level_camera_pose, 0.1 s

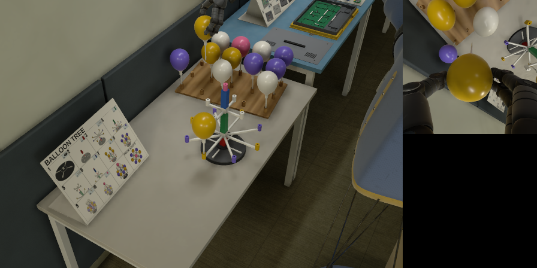R 12 990 1819, -41 90 -15, 37 1 -93, 86, tips 0 -56 177, 15 52 178, -15 52 178. Base. Camera 2138, 0 67 74, 100 1 0
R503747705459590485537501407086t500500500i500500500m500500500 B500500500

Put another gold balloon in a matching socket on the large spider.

R511747693462590479550501413071t500512499i500488499m500490499
